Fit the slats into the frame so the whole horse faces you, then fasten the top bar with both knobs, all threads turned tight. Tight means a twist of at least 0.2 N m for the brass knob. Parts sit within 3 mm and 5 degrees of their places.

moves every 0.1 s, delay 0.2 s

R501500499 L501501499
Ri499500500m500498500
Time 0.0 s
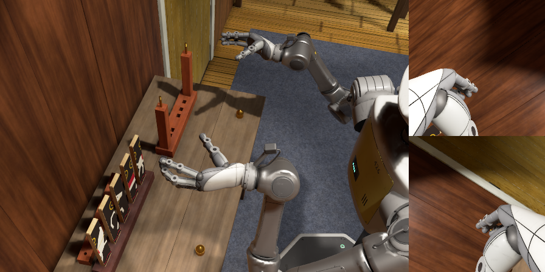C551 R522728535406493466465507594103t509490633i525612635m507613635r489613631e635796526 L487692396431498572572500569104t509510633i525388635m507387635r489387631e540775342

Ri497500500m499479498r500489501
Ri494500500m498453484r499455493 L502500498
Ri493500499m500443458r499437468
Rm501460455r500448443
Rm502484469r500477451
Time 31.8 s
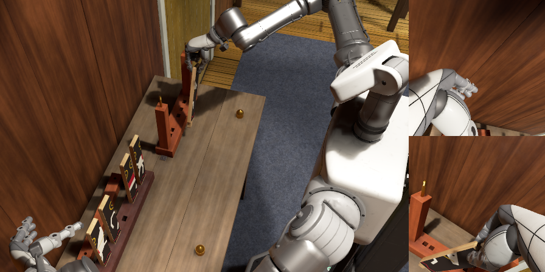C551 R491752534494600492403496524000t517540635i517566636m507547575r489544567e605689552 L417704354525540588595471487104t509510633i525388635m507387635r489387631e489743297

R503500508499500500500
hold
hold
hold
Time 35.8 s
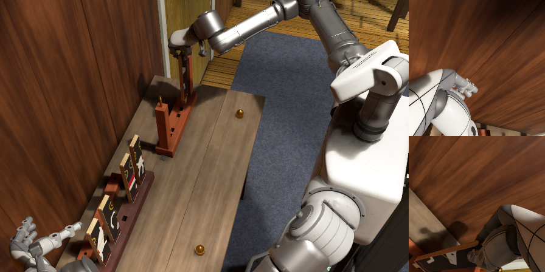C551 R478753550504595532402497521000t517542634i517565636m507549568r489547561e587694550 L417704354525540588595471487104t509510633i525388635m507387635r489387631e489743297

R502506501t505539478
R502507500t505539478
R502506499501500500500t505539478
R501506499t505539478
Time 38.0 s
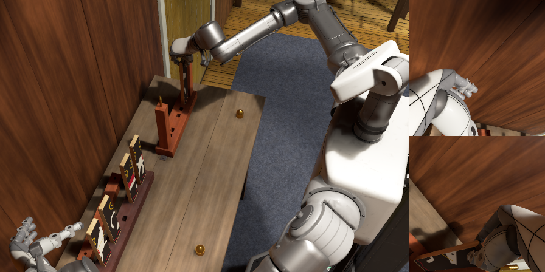C551 R478762551503593535402496520001t517540634i517567636m507549568r489547561e587698551 L417704354525540588595471487104t509510633i525388635m507387635r489387631e489743297

Rt500497500i500502500
Rt499491500i500506500m500500502r500498503
Rt498487500i500510500m500499508r500497507
Rt498489500m500499505r500497507
Ri500503499m499500507r500499506
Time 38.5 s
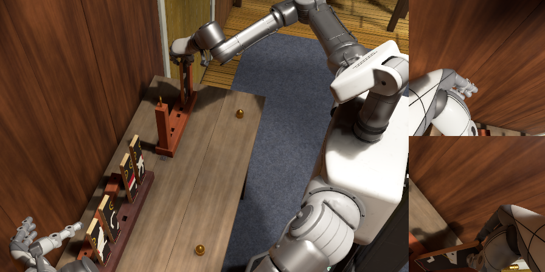C551 R478762551503593535402496520009t516534634i517572636m507548569r489545562e587698551 L417704354525540588595471487104t509510633i525388635m507387635r489387631e489743297

Ri500499500m499499506r500500504
hold
Rm500500502
R501498500m500501501r500500501
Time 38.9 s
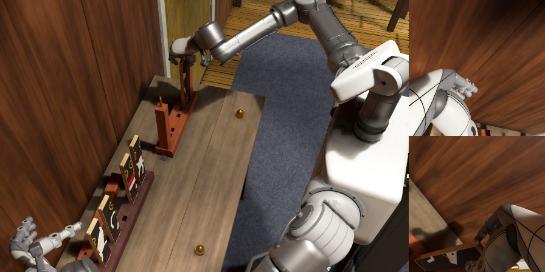C551 R478762551503593535402496520019t515526634i517577635m507547578r489543570e587698551 L417704354525540588595471487104t509510633i525388635m507387635r489387631e489743297

R501489500
R501479499m500500501
R501467497
R499460493499500501500
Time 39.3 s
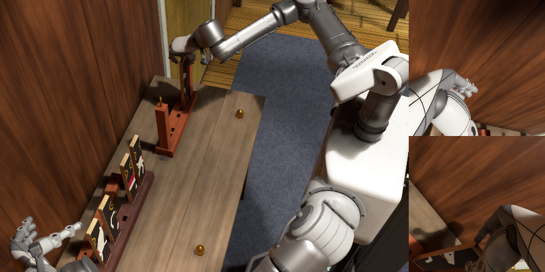C551 R478759552503593535402496520020t514526634i517577636m507547580r489543571e587697551 L417704354525540588595471487104t509510633i525388635m507387635r489387631e489743297

R496459485498500501500
R493465476496500500500e487482496
R489474465495500501500e482485495
R486484456494500501500
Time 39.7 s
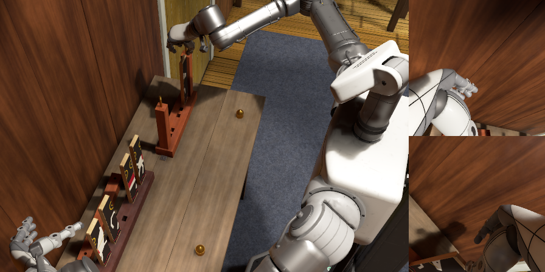C551 R477743547502594533402495520019t514526634i517576636m507547580r489543571e587691550 L417703354525540588595472487104t509510633i525388635m507387635r489387631e489743297

R484495450494500501500
R484501450493501501500
R484505450493501502500
R484505450493500502500
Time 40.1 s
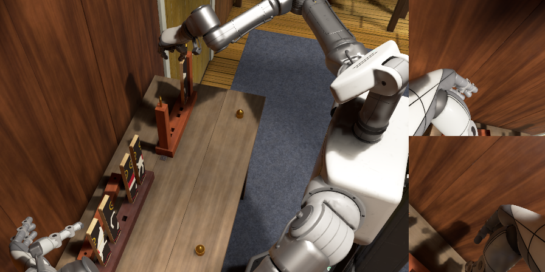C551 R471737528501597525402496520019t514526634i517576636m507547580r489543571e579688548 L417704354525540588595471487104t509510633i525388635m507387635r489387631e489743297

R484505450493500502500e468506488
R484505449493500502500e467505486
R485505450493500502500
R485505450493500502500
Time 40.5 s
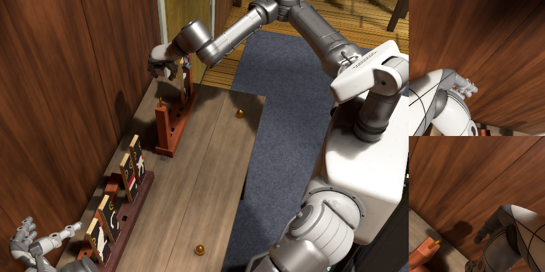C551 R463739507499599515403495522019t514526634i517576636m507547580r489543571e566691544 L417703354525540588595471487104t509510633i525388635m507387635r489387631e489743297

R484505450493500502500
R484506450493500502500
R484505450493500502500e468507478
R485505451493501502500
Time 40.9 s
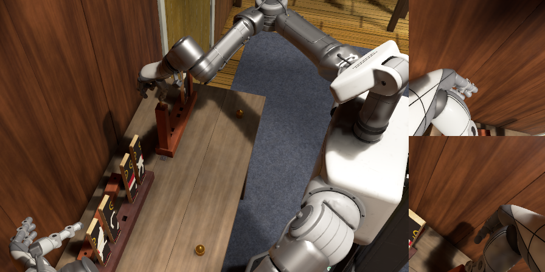C551 R456741485497600505403495522019t514526634i517576636m507547580r489543571e552695537 L417704354525540588595471487104t509510633i525388635m507387635r489387631e489743297

R485505450493501502500
R485505450493500502500
R485505451493500502500
R485505451493500502500e473508470
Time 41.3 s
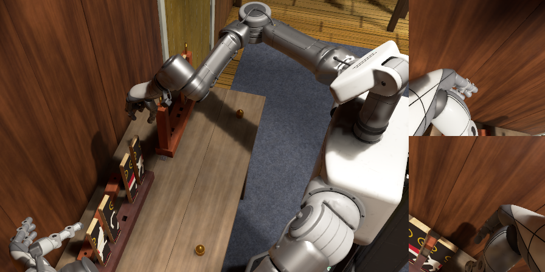C551 R449743463495600496403496524019t514526634i517576636m507547580r489543571e539700527 L417704354525540588595471487104t509510633i525388635m507387635r489387631e489743297

R485505451493500502500e474508468
R484505450493500503500e475510466
R485506451493500503500e477510466
R485505451493500502500
